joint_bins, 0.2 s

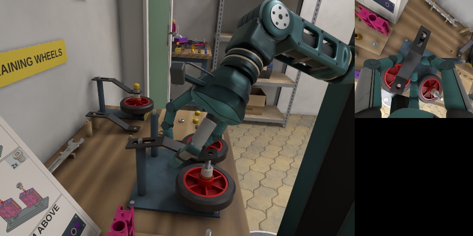R joints 16 -11 122 29 -72 98, 434 -76 109, 41 -31 -86, -58 -81 2, 43, tips 0 -38 153, 22 13 152, -22 12 153. Torso joints 815. Base. Camera 615 218 329, -46 -78 -43, -87 49 4

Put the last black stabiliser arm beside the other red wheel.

128 126 137 127 122 132 74 128 128 128 128 128 128 128 128 128 128 128 128 128
